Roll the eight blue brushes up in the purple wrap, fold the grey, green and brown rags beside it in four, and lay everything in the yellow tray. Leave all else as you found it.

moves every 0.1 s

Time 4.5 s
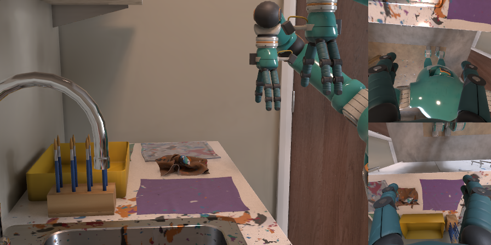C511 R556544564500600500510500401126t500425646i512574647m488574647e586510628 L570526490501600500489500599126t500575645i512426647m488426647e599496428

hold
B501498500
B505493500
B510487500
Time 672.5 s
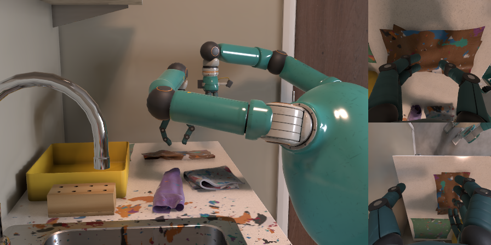C511 R523571666500600499514499401099t500441646i512557647m488558647e590525696 L492590637499600500599501514036t500527645i512474646m488474646e485546564

L500500500
hold
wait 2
L500503500t500502500i500498500m500498500
L500507501
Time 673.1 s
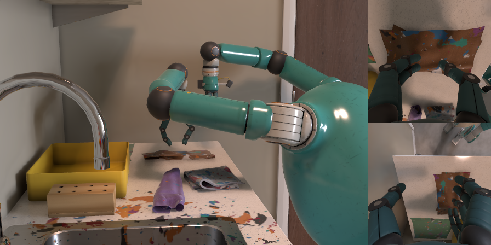C511 R523571666500600499513499401099t500441646i512557647m488558647e590525696 L492590637499600500599501514037t500528645i512474646m488474646e485546564

L500510501
L500511501
L500512501
L500511501
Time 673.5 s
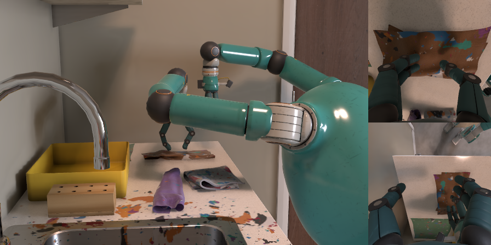C511 R523571666500600499513499401099t500441646i512557647m488558647e590525696 L492595637499600500599501514040t500529645i512473646m488472646e485548564

L500509500
L500507500
L500506500
L500505500
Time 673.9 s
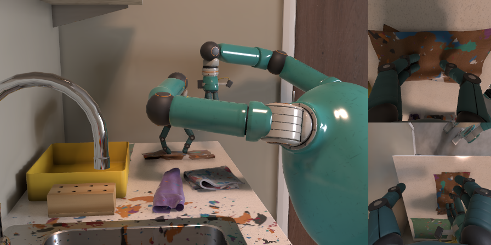C511 R523571665500600499514499401099t500441646i512557647m488558647e590525696 L492598637499600500599501514040t500529645i512473646m488472646e484550564

L500503500
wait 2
L500500500
L500501500
L500503500
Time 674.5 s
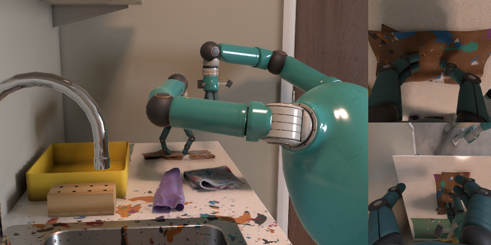C511 R523571666500600499513499401099t500441646i512557647m488558647e590525696 L492599637499600500599501514040t500529645i512473646m488472646e484551564

L500504500
L500503500
L500503500
hold
Lt500501501
L500503500
Lt500497500i500503500m500503500
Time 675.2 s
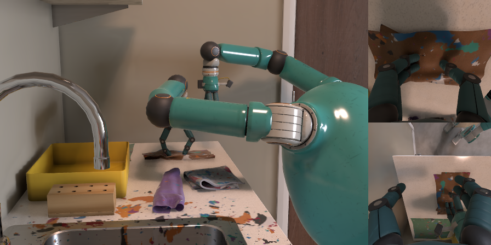C511 R523571665500600499513499401099t500441646i512557647m488558647e590525696 L492600637499600500599501514039t500528645i512472646m488472646e484551564

L501504500t500492498i500506499m500506499
L501503500t500489497i500508498m500509498
L501503500t500490498i500508499
L502502500t500493499i500506499m500506499
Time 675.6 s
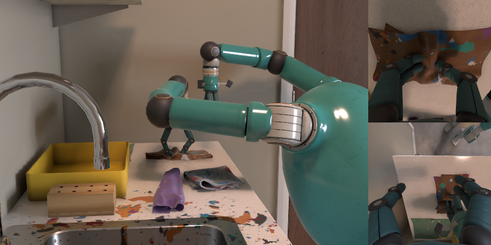C511 R523571666500600499513499401099t500441646i512557647m488558647e590526696 L493600637499600500599501514021t500518643i512481645m488480644e484551564

L502502500t500495500i500505500m500505500
L502502500t500498500
L502502500m500502501
L502503500t500501501i500500501
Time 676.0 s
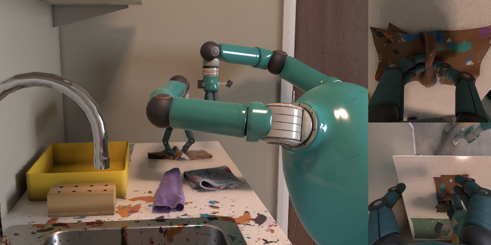C511 R523571665500600499513499401099t500441646i512557647m488558647e590525696 L494600637499600500599501514014t500515643i512484645m488484645e484551564

L502503500m500500501
L503503500t500502501
Lt500500501i500501501m500501501
L502503501t500497500i500504500m500504500
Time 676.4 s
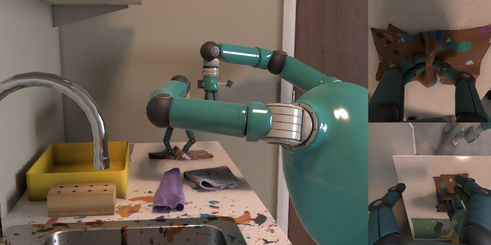C511 R523571665500600499513499401099t500441646i512557647m488558647e590525696 L494600637498600500599501514014t500515643i512484645m488484645e484551564

L502503501t500495499i500505499m500505499
L502503500t500494499i500506499m500506499
L502503500t500495499i500505499
L502503500t500495499i500505499m500504500
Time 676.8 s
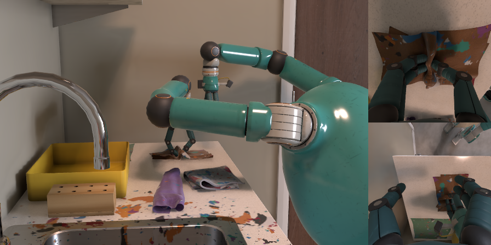C511 R523571665500600499513499401099t500441646i512557647m488558647e590526696 L495600638499600500599501514007t500511643i512487645m488488645e484551564

L502503500m500504499
L502503500t500495498i500506499m500505499
L502503500
L502503500t500495498i500507498
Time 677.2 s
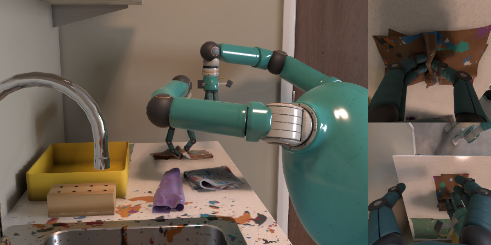C511 R523571665500600499513499401099t500441646i512557647m488558647e590525696 L496600638499600500599501514006t500511643i512487645m488489645e484551565

L503503500t500494498
hold
L502503500
L502503500
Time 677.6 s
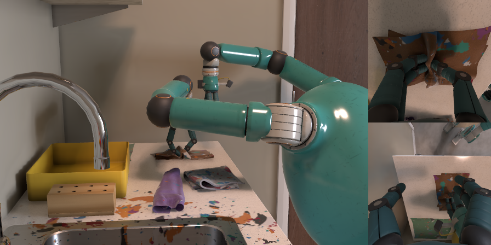C511 R523571665500600499513499401099t500441646i512557647m488558647e590525696 L496600638499600500599501514005t500510643i512487645m488489645e485551565

L503503500
hold
L502503499
hold
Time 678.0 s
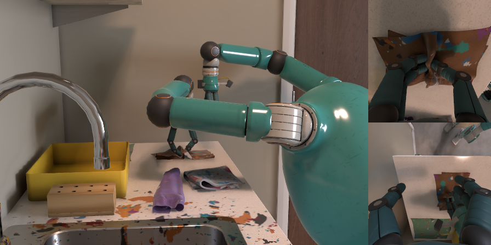C511 R523571665500600499513499401099t500441646i512557647m488558647e590525696 L497600638499600500599501514005t500510643i512487645m488489645e485551565

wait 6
L501500500
L501496499
L500492499499501499500m500504499
L500489499t500495498i500505499m500504499
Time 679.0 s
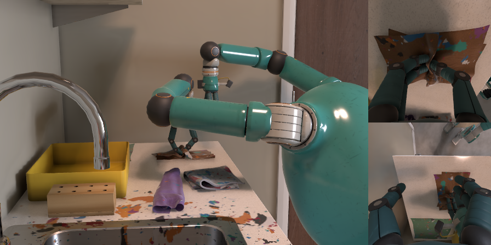C511 R523571666500600499513499401099t500441646i512557647m488558647e590526696 L497598637499600500599501513000t500508643i512491644m488491645e485550565

L500487500
L500486499
L500486499m500504499
L500486499500500499500
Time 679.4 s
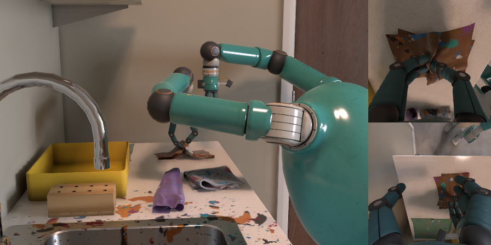C511 R523571666500600499513499401099t500441646i512557647m488558647e590525696 L498592637500600499599500513000t500508643i512491645m488491645e485548566

L501485497500500498500
L503483494500500497500t500494498i500505499
L504482493500500497500e501485494
L504481492500500496500e501482491
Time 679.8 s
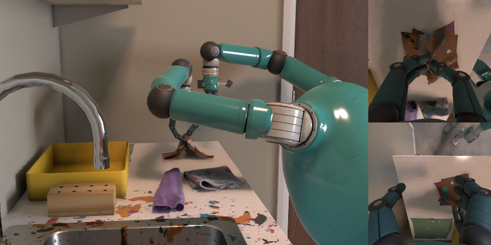C511 R523571666500600499513499401099t500441646i512557647m488558647e590525696 L499585635503600500599497513000t500508643i512492645m488492645e485543564

L505480491500500495500i500505498m500505498e501485491
L505482489500500495500t500493497
L505481489501500495500
L506485488501500494500
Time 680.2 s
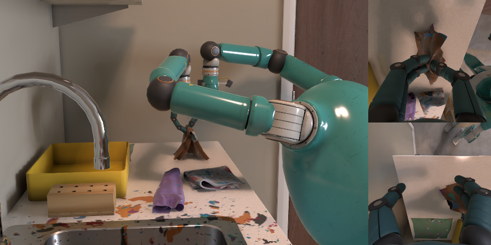C511 R523571666500600499513499401099t500441646i512557647m488558647e590525696 L501577631511599500599489513000t500508644i512492645m488492645e485539559

L506485488501500495500
L507488487500500495500
L510493484500500493500
L513497481501500491500
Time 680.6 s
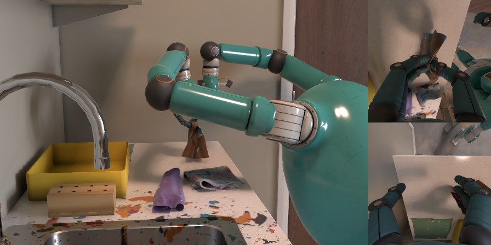C511 R523571666500600499514499401099t500441646i512557647m488558647e590525696 L505571625519598502597481513000t500508644i512492645m488492645e485538554

L515499478501500490500
L517499475501500489500
L518499474501500489500
L518499474501500489500e500502471
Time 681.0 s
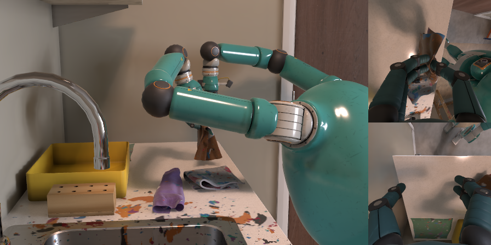C511 R523571666500600499513499401099t500441646i512557647m488558647e590525696 L513571614534594504593466512000t500508644i512492645m488492645e483541542

L518500475501500490500
L516500477501500490500
L513499481501501492500
L510500486501501494500
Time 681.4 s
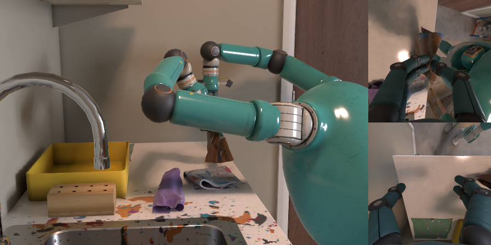C511 R523571665500600499513499401099t500441646i512557647m488558647e590525696 L520570604547588505587453511000t500508644i512492645m488492645e484542531

L506500492500500496500
hold
hold
hold
